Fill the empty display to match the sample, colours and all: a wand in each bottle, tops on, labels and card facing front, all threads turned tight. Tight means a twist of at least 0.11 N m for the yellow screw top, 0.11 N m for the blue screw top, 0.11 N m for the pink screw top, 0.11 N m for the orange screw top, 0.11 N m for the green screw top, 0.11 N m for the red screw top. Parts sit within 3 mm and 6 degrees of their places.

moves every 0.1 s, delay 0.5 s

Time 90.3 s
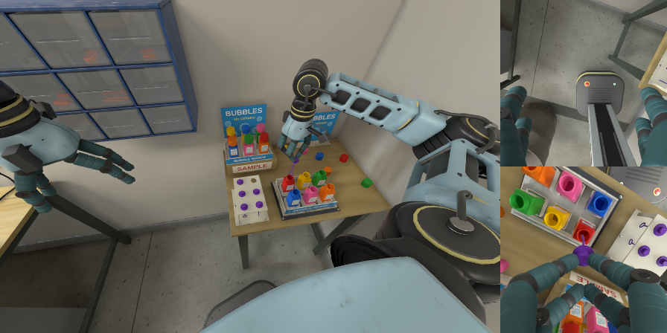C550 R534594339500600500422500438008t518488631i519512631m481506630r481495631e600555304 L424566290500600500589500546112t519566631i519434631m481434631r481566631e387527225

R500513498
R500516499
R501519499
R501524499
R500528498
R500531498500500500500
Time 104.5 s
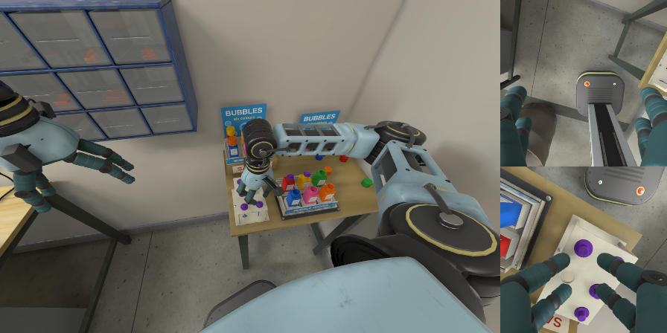C549 R505613320500600500421500438026t519479631i519521631m481521631r481479630e581565322 L423565297500600500589500545112t519566631i519434631m481434631r481566631e386527232

R500513498t500502500i500496499m500497500r500503500
R501509498t500499501i500501501m500502501r500498501
Rm500501501r500499501
hold
R500500499t500505500i500495500m500496500r500504500
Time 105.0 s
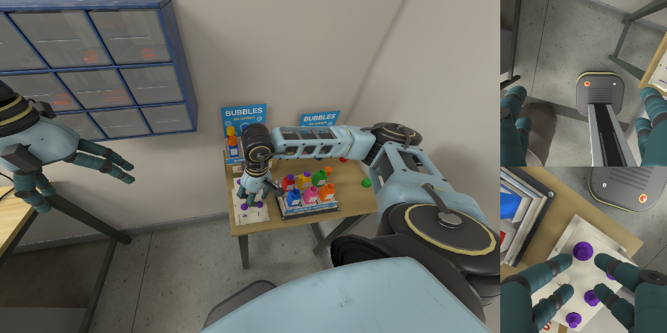C549 R504617320501600500430500428020t519482630i519518630m481518630r481482630e580567322 L423565297500600500589500545112t519566631i519434631m481434631r481566631e386527232

Rm500495500r500505500
R500499499500499500500t500506500i500495500m500495500r500505500
Rt500505500i500495500m500495500r500505500
Rt500505500i500495500m500495500r500505500
Rt499500500i500500499m500495500r500505500
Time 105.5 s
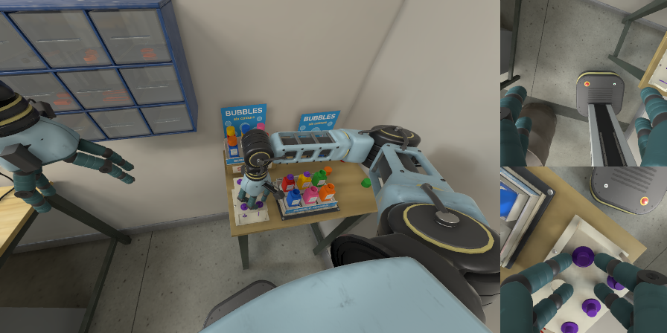C549 R504620320501600500431500427020t519482631i519518631m481518631r481481631e580567322 L423565297500600500589500545112t519566631i519434631m481434631r481566631e386527232

Ri500500499m500495500r500505500
Rt500500499m500495500r500505500
Rm500495500r500505500
Rt500504499i500496499m500497499r500502499
Rt500507498i500491497m500493496r500507496
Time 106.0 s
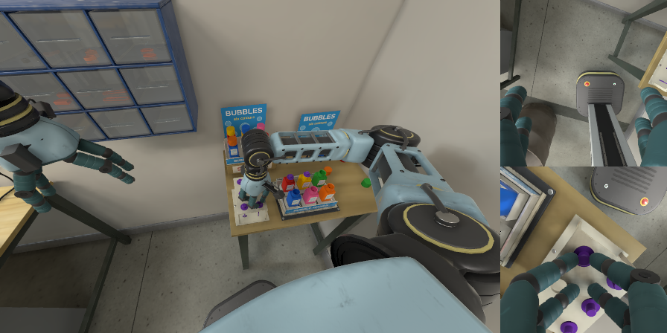C549 R504619320501600500432500427010t519487632i519514632m481511631r481489631e580567322 L423565297500600500589500545112t519566631i519434631m481434631r481566631e386527232

Rt500510496i500486494m500489493r500511493
R500499499i500486494m500489494r500511494
R500491499r500511495
R500481499m500489495
R500469499
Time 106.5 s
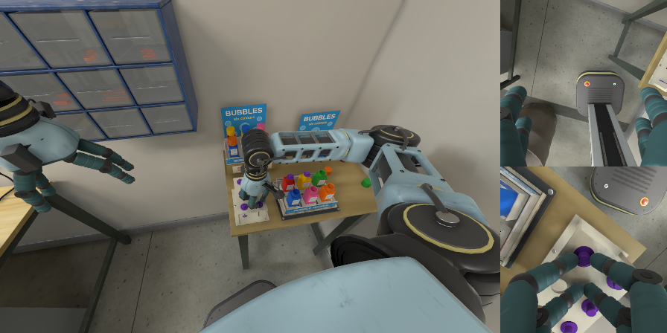C549 R504620320501600500432500427009t519488631i519513631m481506631r481493631e580567322 L423565297500600500589500545112t519566631i519434631m481434631r481566631e386527232

R500461500
R500457500
R502455501
R511456504
R523458510
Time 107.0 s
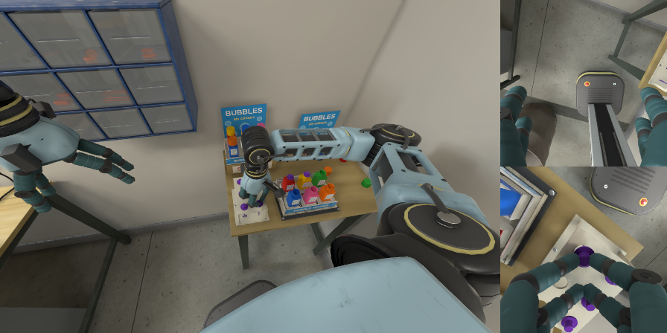C549 R504613320501600500432500427008t519489631i519513631m481506630r481494630e580566323 L423565297500600500589500545112t519566631i519434631m481434631r481566631e386527232

R540469519
R553480526
R563489531
R566492532
R567493533
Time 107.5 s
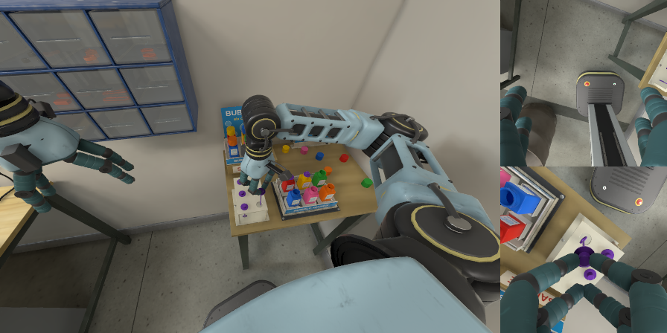C549 R507597321500600500432500427008t519489631i519513631m481506630r481494630e581560323 L423565297500600500589500545112t519566631i519434631m481434631r481566631e386527232

R567493533
R567493533
R567494532
R563496531
R557500527
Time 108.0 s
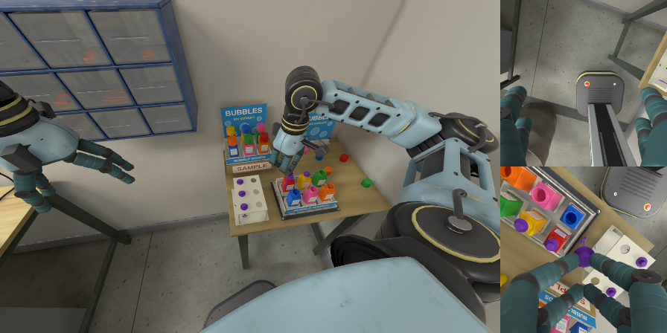C550 R531592327500600499432499426008t519489631i519513631m481506630r481494630e602555303 L425566290500600500589500546112t519566631i519434631m481434631r481566631e387527225

R542507520
R526513511
R512512505
hold
hold
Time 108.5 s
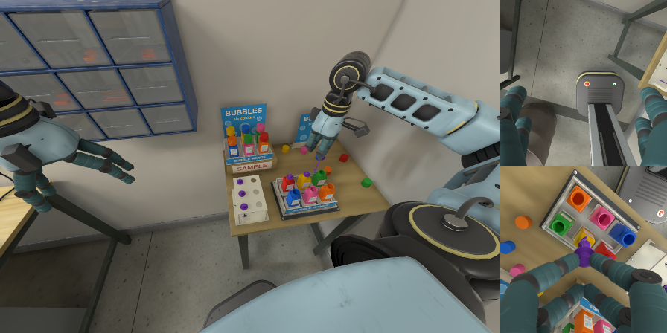C550 R557590340500600499432499426008t519489631i519513631m481506630r481494630e612550289 L424566290500600500589500546112t519566631i519434631m481434631r481566631e387527225

Rt500508497i501486494
hold
hold
hold
hold
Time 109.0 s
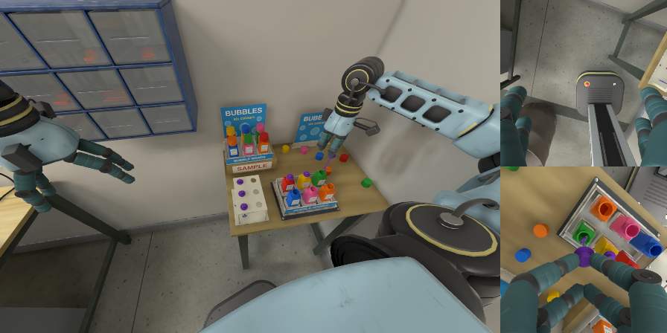C550 R564594343501600500432500426007t519489631i519513631m481506630r481494630e613549286 L424566290500600500589500546112t519566631i519434631m481434631r481566631e387527225

R499499498
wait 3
R499503499500500501500i501485494
R500508499500500502500
R500513499i501486494
R500516499
R500522498
R500527499i501486494e502504499
R500532499i501486494
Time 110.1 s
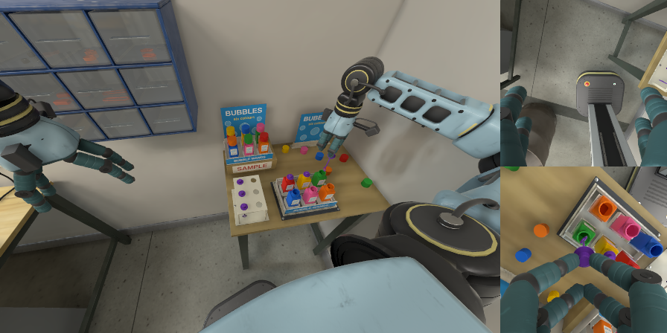C550 R563594343500600500432500426007t519489631i519513631m481506630r481494630e613549286 L424566290500600500589500546112t519566631i519434631m481434631r481566631e387527225

R499534499i501486494
R499531498i501486494
R500524498i501486494
R500517498i501486494
R500512498i501486494
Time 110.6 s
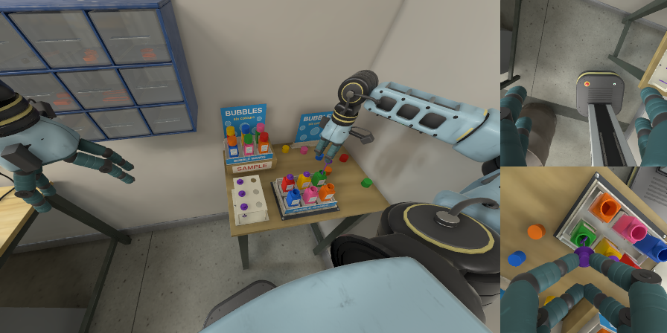C550 R564603343499600499432499426007t519489631i519513631m481506630r481494630e613549285 L424566290500600500589500546112t519566631i519434631m481434631r481566631e387527225

Ri502486494
R500503499i502486494
Ri502486494
Ri502486494
Ri502486494
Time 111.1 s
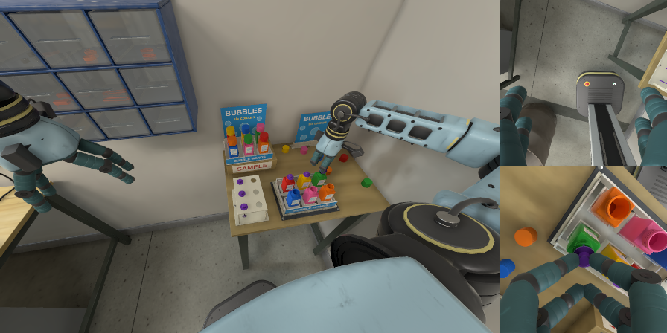C550 R564614343499600499432499426007t519489631i519513631m481506630r481494630e613550285 L424566290500600500589500546112t519566631i519434631m481434631r481566631e387527225

Ri502486494
Rt500504499i501493498m500494498r500505498
Rt500499500i500500501m500501500r500501500
Rt500498500i500502500m500502500r500498500
Rt500496500i500504500m500504500r500496500
Rt500494500i500507499m500509500r500491500
Rm500509500r500491500
Rt500498500i500501500m500507500
Rr500496500
R499495498m500502500
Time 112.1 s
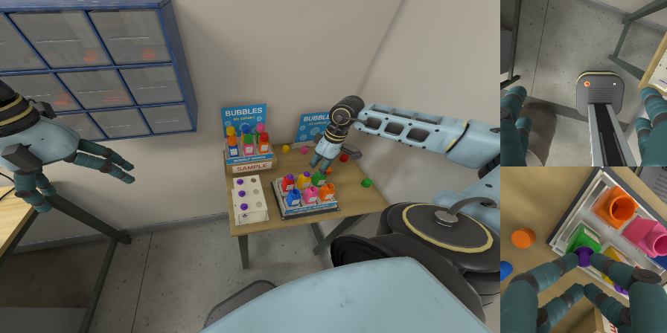C550 R564615343499600500432499426011t519487631i519514631m481508631r481493631e613550286 L424566290500600500589500546112t519566631i519434631m481434631r481566631e387527225

R499487499
R493477497501499500500t500497500i500503500m500504500r500496500
R483468494501497500500i500503500
R467471489500495500500
R451482484500492500500
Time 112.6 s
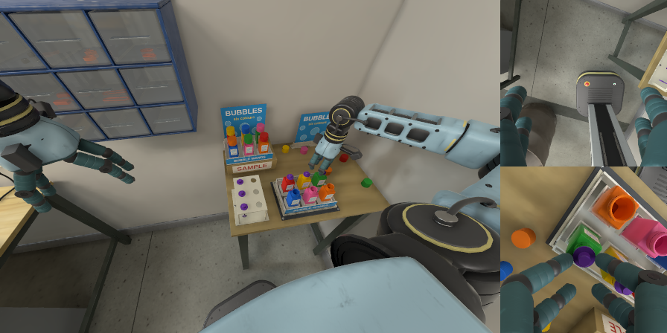C550 R564615343499600500432499426020t519482631i519519631m481517631r481483631e613550285 L424566290500600500589500546112t519566631i519434631m481434631r481566631e387527225

R440496481500490500500
R434505480500488500500
R432508479500488500500
R432509478500488500500e463519543
R432509478500488500500e458519542
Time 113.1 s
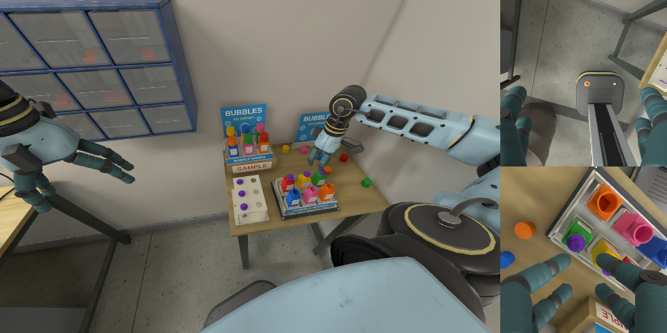C550 R557606341499600501435500424025t519479631i519521631m481521631r481479631e612551289 L424566290500600500589500546112t519566631i519434631m481434631r481566631e387527225

R432509478500488500500e452517541
R432509479500488500500
R432509479500488501500
R435508479500489501500
R439508480501489501500
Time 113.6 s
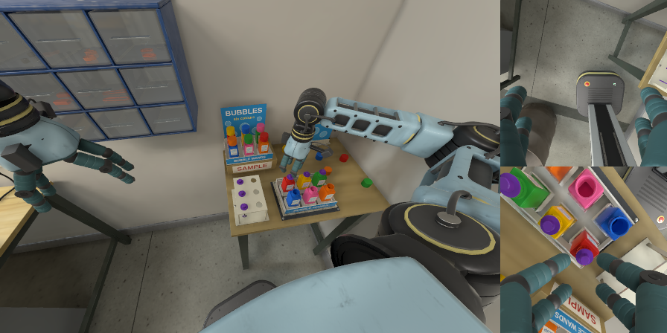C550 R530608334500600500448500415026t519479631i519521631m481521631r481479631e599558305 L424566290500600500589500546112t519566631i519434631m481434631r481566631e387527225

R449506483501491501500
R461505487501493501500
R475503492500496501500
hold
R496500498
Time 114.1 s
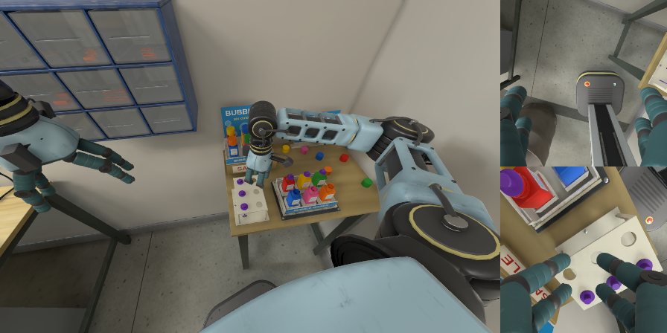C549 R500611331500600500464500407026t519479631i519521631m481521631r481479631e575564325 L423565297500600500589500545112t519566631i519434631m481434631r481566631e386526232

hold
hold
hold
hold
hold
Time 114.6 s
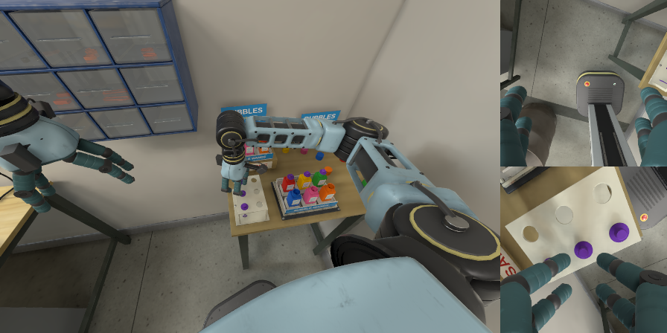C549 R489613328500600500470500405026t519479631i519521631m481521631r481479631e565566328 L424565297500600500589500545112t519566631i519434631m481434631r481566631e386526232

R501500500
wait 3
R501506499t500501500i500499500
R501512500t500504499i500494498m500495499r500505499
R501517500t500502500i500498500m500498500r500502500
R501518500t500503499i500495499m500496499r500504499
R500513499t500504501i500497501m500497501r500503501
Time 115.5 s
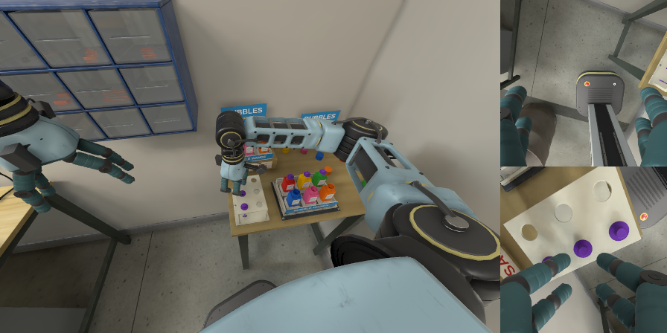C549 R489613328500600500470500405026t519479631i519521631m481521631r481479631e565566328 L423565297500600500589500545112t519566631i519434631m481434631r481566631e386526232

Ri500496501m500497501r500503501
Rt500504501i500496501m500497501r500503501
Rt500506500i500495500m500495500r500504500
Rt500507500i500494500m500495500r500505500
Rt500501499i500499499m500495500r500505500
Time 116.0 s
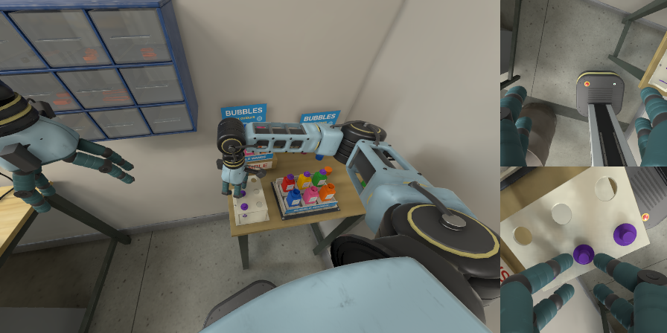C549 R489619328500600500470500405017t519483631i519516631m481517630r481483630e565568327 L423565297500600500589500545112t519566631i519434631m481434631r481566631e386526232

Ri500499499m500495500r500505500
Rm500495500r500505500
Rm500495500r500505500
Rm500497500r500503500
Rt500504499i500493498m500495498r500504498
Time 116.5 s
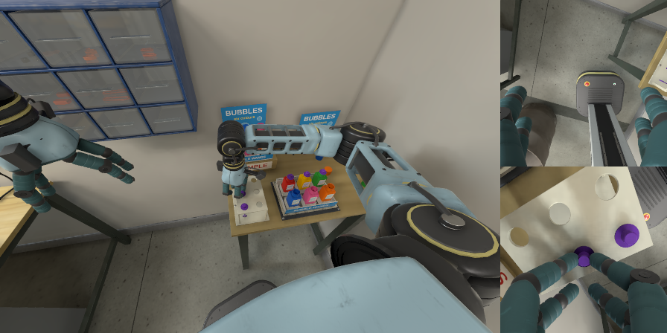C549 R489619328500600500470500405009t519488632i519514632m481511631r481488631e565569327 L423565297500600500589500545112t519566631i519434631m481434631r481566631e386526232

Rt500508497i500488495m500491495r500509495
Rt500509496i500486494m500488493r500512494
R501498499t500509496r500511494
R501490499i500486494
R501480499
R500468499
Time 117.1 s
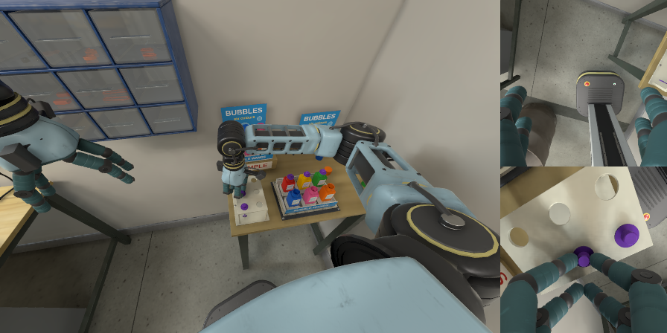C549 R489619328500600500470500405009t519488631i519513631m481506631r481493631e565569327 L423565297500600500589500545112t519566631i519434631m481434631r481566631e386526232

R500459499
R500455499
R503453500e496478504
R515455500e511472501
R532459499e525472496
